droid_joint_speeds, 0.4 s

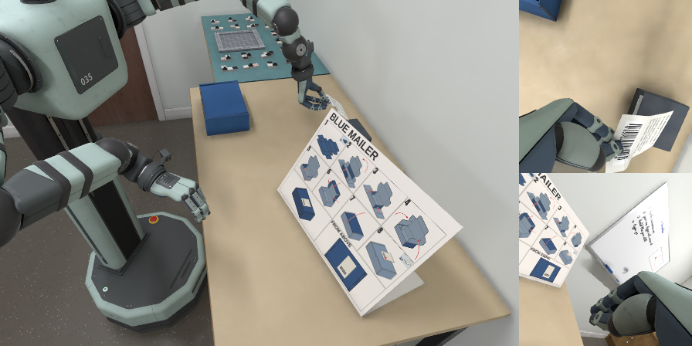R joints 81 48 68 136 36 98 -36, 460 -172 975, 55 -9 -83, 82 -13 56, 0, tips 12 35 105, 18 42 106, 4 41 105, -11 42 102. L joints 110 38 49 80 50 -2 144, 631 331 978, 85 16 -50, 49 8 87, 0, tips 14 -30 104, 18 -37 104, 4 -37 104, -11 -38 102. Torso joints 801. Base. Camera 699 -525 1511, -21 67 -71, 95 31 1

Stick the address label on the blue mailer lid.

[-0.02, 0.00, 0.01, 0.03, -0.03, 0.05, -0.04, 1.00, 0.000, 0.000, 0.000, 0.000, 0.000, 0.000, 0.000, 0.000, 0.000, 0.000, 0.000, 0.000, 0.03, 0.04, 0.00, 0.06, 0.00, 0.03, 0.01, 1.00, -0.002, 0.006, 0.007, 0.000, -0.003, 0.003, 0.000, -0.001, 0.000, 0.000, 0.000, 0.000, 0.000, -0.092, 0.046, 0.247]
